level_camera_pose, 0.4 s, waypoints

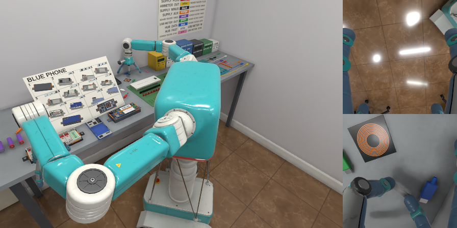R -277 698 1375, -1 100 1, -17 -1 98, 20, tips 0 -17 123, 82 0 119, 0 17 123, -81 0 120. L -361 574 425, 0 100 0, 19 0 98, 126, tips 0 73 123, 73 0 123, 0 -73 123, -73 0 123. Base. Camera 729, 3 62 79, 100 -6 0
R431674594499600501483499598020t500500500i500500500m500500500r500500500 L410643356500600500519500598126t500500500i500500500m500500500r500500500 B500500500

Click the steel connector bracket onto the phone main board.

R431672593500600500483500598006t500513494i495500503m500483491r502500501 B499500501
